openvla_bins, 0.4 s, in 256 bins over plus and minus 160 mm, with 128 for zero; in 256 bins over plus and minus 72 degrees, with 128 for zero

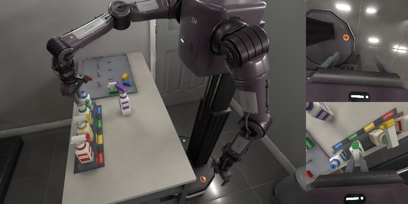R -370 -9 836, 0 72 69, -17 68 -71, 16. L 406 457 1051, 1 72 70, 28 67 -69, 110. Base. Camera 1625, 0 -72 -69

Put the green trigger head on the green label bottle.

128 128 128 128 136 135 113 128 128 128 128 128 128 255 128 128 128
